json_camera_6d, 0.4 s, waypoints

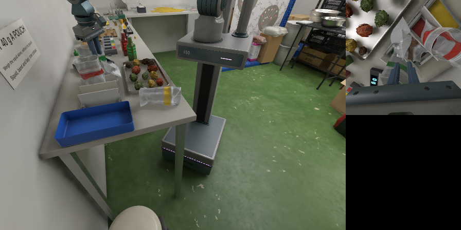R -340 -280 706, -4 65 76, -40 69 -61, 17. Base. Camera 1236, 0 -75 -66
{"arm": {"position": [-0.340, -0.280, 0.706], "rotation": [0.917, 0.325, -0.230, -0.396, 0.685, -0.611], "gripper": 0.017}, "base": [0.000, 0.000, 0.000]}

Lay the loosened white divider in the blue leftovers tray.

{"arm": {"position": [-0.360, -0.298, 0.680], "rotation": [0.995, 0.085, -0.059, -0.103, 0.755, -0.648], "gripper": 0.017}, "base": [0.000, 0.000, 0.000]}
